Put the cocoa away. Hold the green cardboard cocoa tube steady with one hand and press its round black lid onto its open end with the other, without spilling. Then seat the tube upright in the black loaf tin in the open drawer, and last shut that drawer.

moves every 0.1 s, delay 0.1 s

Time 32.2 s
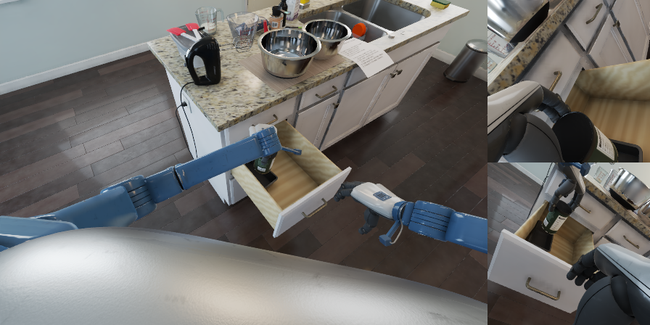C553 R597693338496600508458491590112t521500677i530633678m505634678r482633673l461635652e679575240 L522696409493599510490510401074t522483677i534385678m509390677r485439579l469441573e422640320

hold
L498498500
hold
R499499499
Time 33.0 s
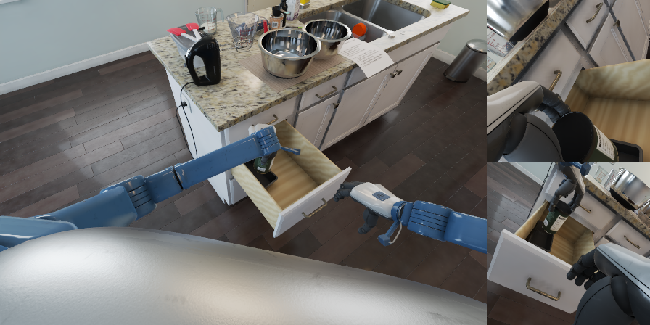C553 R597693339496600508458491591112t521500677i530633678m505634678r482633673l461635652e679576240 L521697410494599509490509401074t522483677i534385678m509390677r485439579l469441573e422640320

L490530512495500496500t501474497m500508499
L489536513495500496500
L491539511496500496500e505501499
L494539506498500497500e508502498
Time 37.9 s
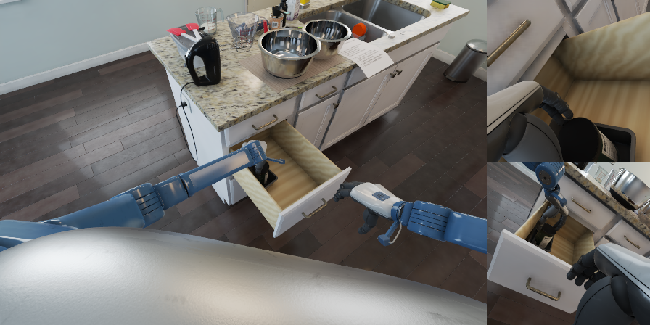C553 R597694339496600508458491590112t521500677i530633678m505634678r482633673l461635652e679576240 L517728416500600501491501400099t521493677i534374678m509374678r486443594l470444584e428644316

L506449488e490492508
R498503500 L505447485e491493508
R497509502e497511504 L503447483e492493507
R496517504e494521504 L498447483e490492507
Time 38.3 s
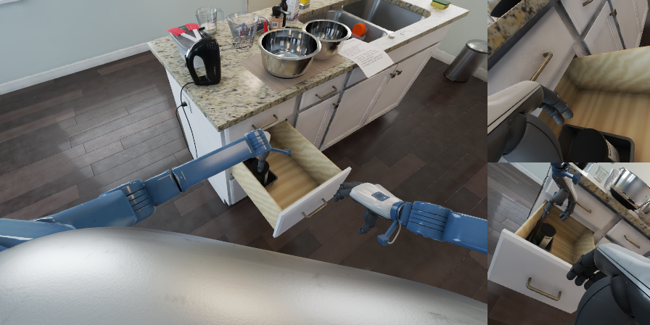C553 R597695339496600507458491591112t521500677i530633678m505634678r482633673l461635652e679576241 L519707411501600501491501400099t521493677i534374678m509374678r486443594l470444584e422642318

R495525506e492529504 L493447484e488490508
R494532507e489535505 L489447485e487490509
R493535508e486539504 L487447485e487489509
R493537509e484541502 L486448484e488488510
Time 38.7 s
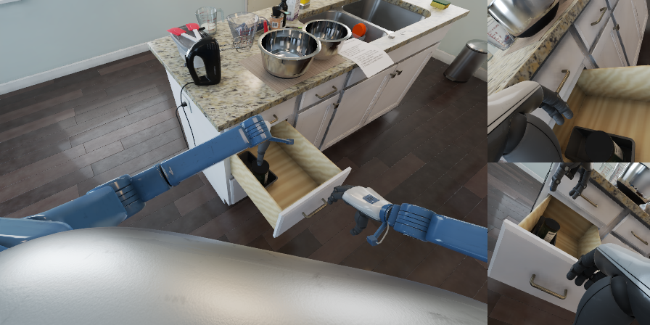C553 R595707342496600507458492591112t521500677i530633678m505634678r482633673l461635652e676587242 L516685404501600502491502400099t521493677i534374678m509373678r486443594l470444584e415639319

R493537509e482541501 L486448484
R494533508e482539498 L487449485
R495527506e483534496 L488453487
R496519504502501499500e487525496 L491465490
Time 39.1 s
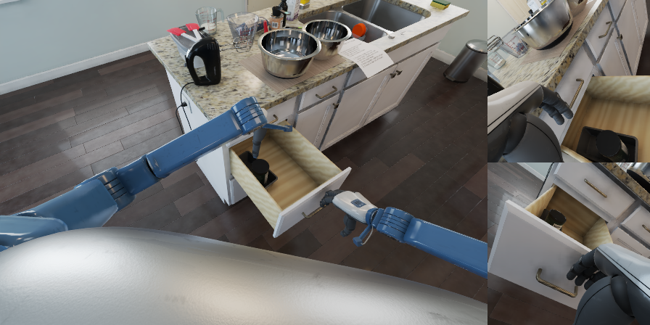C553 R592720345495600506458492590112t521500677i530633678m505634678r482633673l461635652e669603243 L512666398501600502491502400099t521493677i534374678m509373678r486443594l470444584e409634322

R497511502e491516498 L493478494
R498504501e495509499 L496490497
Re498504500 L498496499
hold
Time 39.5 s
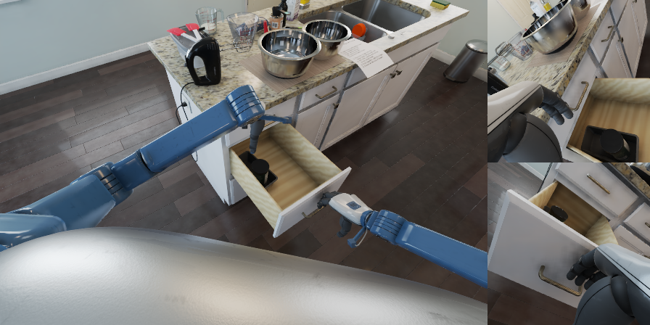C553 R591727347496600508459491591112t521500677i530633678m505634678r482633673l461635652e665610241 L509656395501600501490501400099t521493677i534374678m509374678r486443594l470444584e407632324

hold
hold
R499499500
R496499505
R492498510500499499500
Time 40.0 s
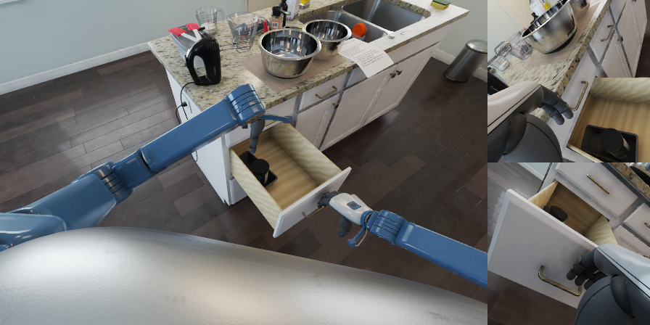C553 R592726347496600508459491591112t521500677i530633678m505634678r482633673l461635652e665610241 L509656395500600500490500400099t521493677i534374678m509373678r486443594l470444584e407632324

R490498513
R489499514
R487499516m501501499
R485499519m501501499
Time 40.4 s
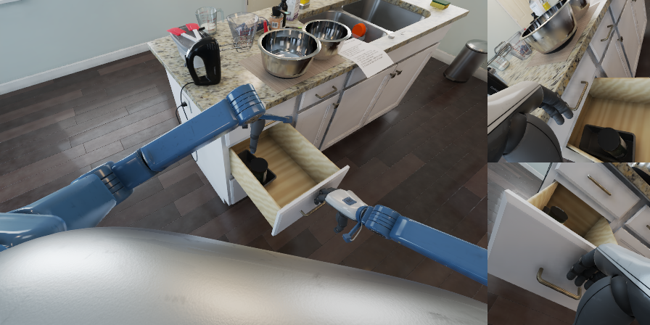C553 R588726352497600508458491590112t521500677i530633678m505632679r482633673l461635652e663612245 L509656395500600500490500400099t521493677i534374678m509373678r486443594l470444584e407632324

R482499524m501502499
R479498529
R474498536m500503499
R470498542
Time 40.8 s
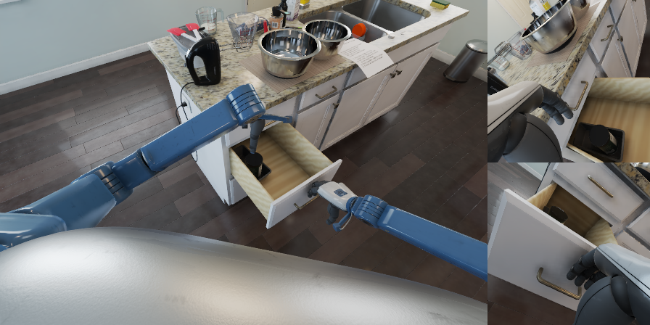C553 R582727361496600508458491590111t521500677i530633678m506632678r482633673l461635652e659615254 L509656395500600500490500400099t521493677i534374678m509374678r486443594l470444584e407632324

R468498545
R468498545m500503500
R469497544
R469498544
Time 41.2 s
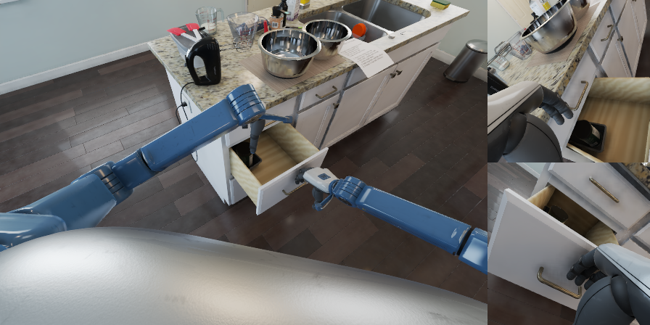C553 R569727379496600508458491590112t521500677i530633678m506633677r482633673l461635652e648620270 L509656395500600500490500400099t521493677i534374678m509373678r486443594l470444584e408632324

R469498544
R469498544m500501500
R469498543
R470498543
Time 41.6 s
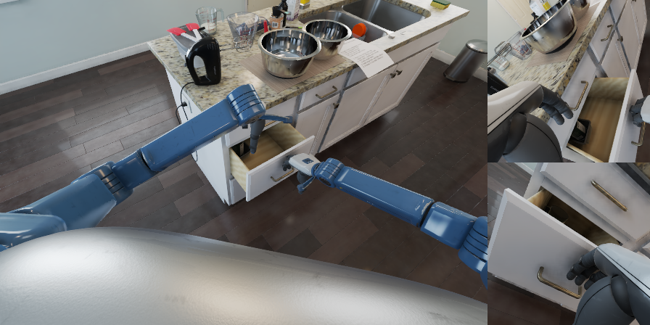C553 R556727398496600507458492590112t521500677i530633678m506634678r482633673l461635652e634622287 L509656395500600500490500400099t521493677i534374678m509373678r486443594l470444584e408632324

R470497544
R470498542m500501500
R474498536m500501500e459491536
R481498528e466488530
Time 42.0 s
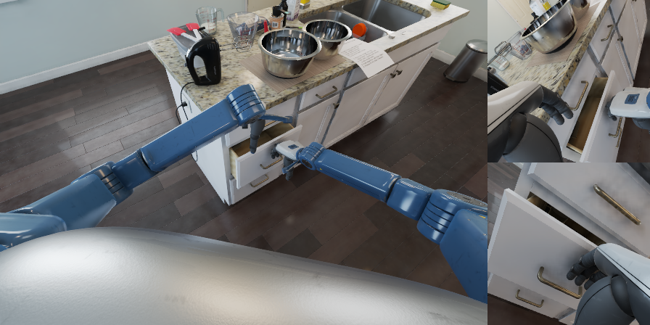C553 R544727416496600507458492590112t521500677i530633678m506634678r482633673l461635652e617621302 L509656395500600500490500400099t521493677i534374678m509373678r486443594l470444584e408632324

R487497521e472491522
R490497516e476491518
R491498512m500501500e479491516
R493497510e481492514
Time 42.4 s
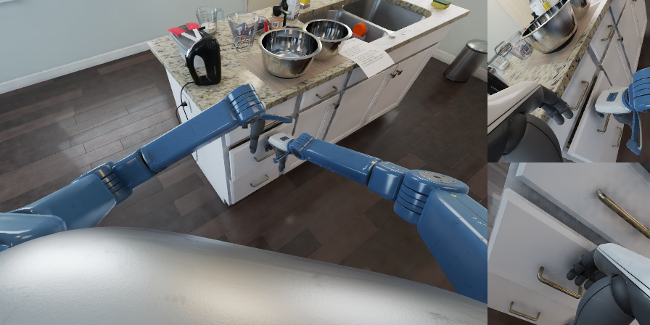C553 R537727425496600507458492590112t521500677i530633678m506633678r482633673l461635652e606616312 L510656395500600500490500400099t521493677i534374678m509373678r486443594l470444584e408632324

R496498506e486495509
R498498501e491498505
R500499498
Rm500499500
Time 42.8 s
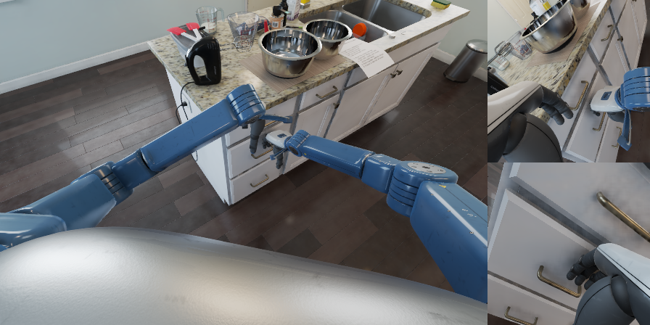C553 R535726429497600508458492590112t521500677i530633678m506634678r482633673l461635652e602614315 L510656395500600500490500400099t521493677i534374678m509373678r486443594l470444584e408632323

hold
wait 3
R500498497
R501498496
hold
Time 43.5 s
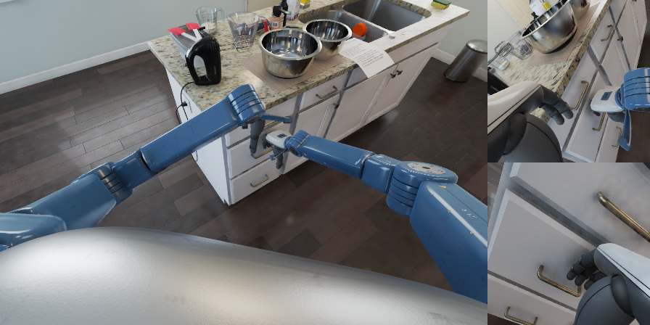C553 R535726429497600508458492590112t521500677i530633678m506633678r482633673l461635652e602614315 L510656395500600500490500400099t521493677i534374678m509373678r486443594l470444584e408632323

hold
hold
R499498499
R498498500
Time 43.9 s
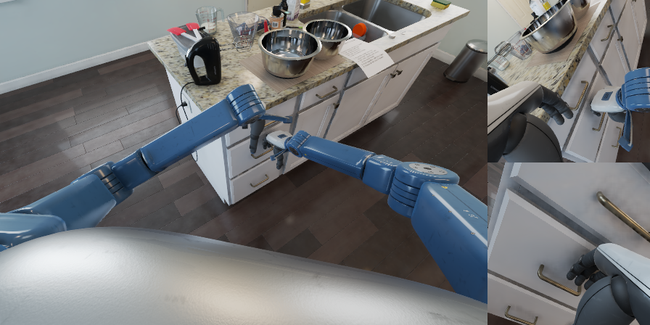C553 R535726428497600508458492590112t521500677i530633678m506633678r482633673l461635652e603614315 L510656395500600500490500400099t521493677i534374678m509373678r486443594l470444584e408632324

R497498502
R497498503
R497498503
R497498503
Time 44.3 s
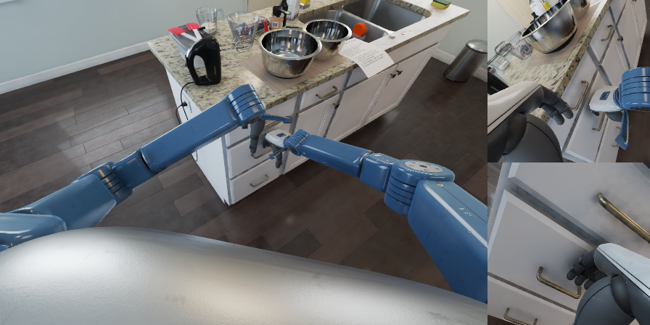C553 R534726430497600508458492590112t521500677i530633678m506632678r482633673l461635652e601613316 L510656395500600500490500400099t521493677i534374678m509373678r486443594l470444584e408632324

R496498503
R500498498500500500500m499504499
Rm499506499
Rm499505499
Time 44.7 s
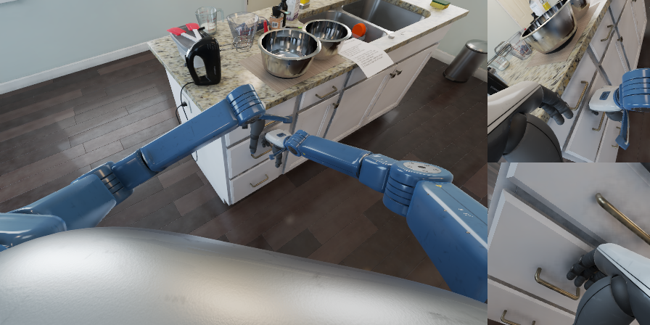C553 R534726431496599510458490590112t521500677i530633678m506632678r482633673l461635652e600614316 L510656395500600500490500400099t521493677i534374678m509373678r486443594l470444584e408632324

R497498497m500502500
hold
hold
R502496492m501502499
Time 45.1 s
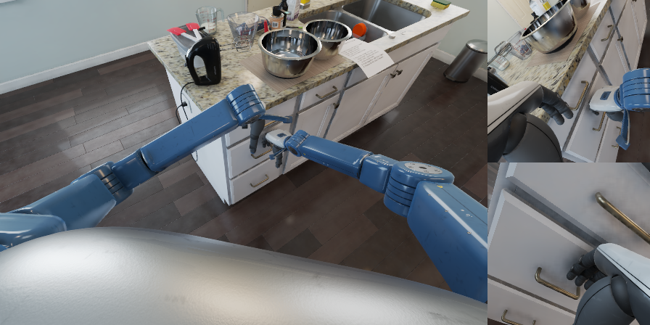C553 R534726431496599509459490591112t521500677i530633678m505633678r482633673l461635652e600614316 L509656395500600500490500400099t521493677i534374678m509373678r486443594l470444584e408632324

R506495485
R513493476
R517492470m500499500
R520492468
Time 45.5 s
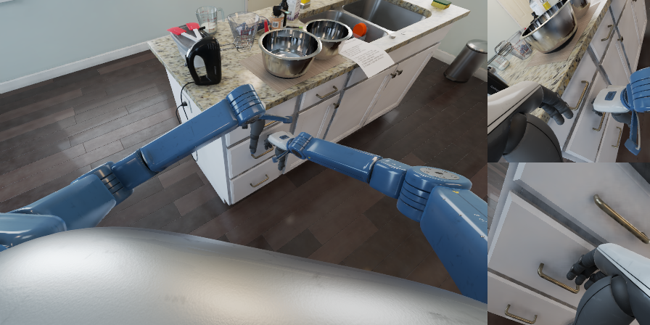C553 R538724424497600509458490590113t521500677i530633678m506634677r482633673l461635652e608614312 L510656395500600500490500400099t521493677i534374678m509373678r486443594l470444584e408632323

R519493468
R518493470
R516494472
R512496478
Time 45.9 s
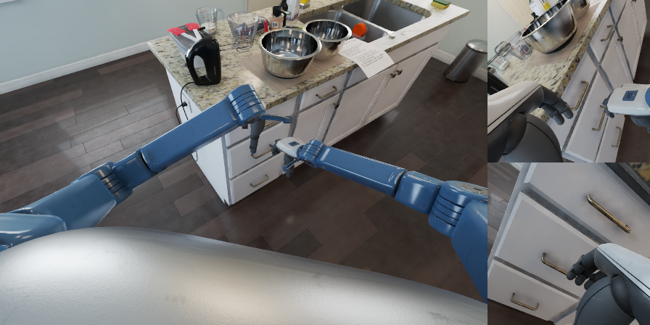C553 R546721413497599510458490590112t521500677i530633678m506634677r482633673l461635652e623615303 L510656395500600500490500400099t521493677i534374678m509373678r486443594l470444584e408632324

R508496486
R503498492498500500500
R500499496
hold
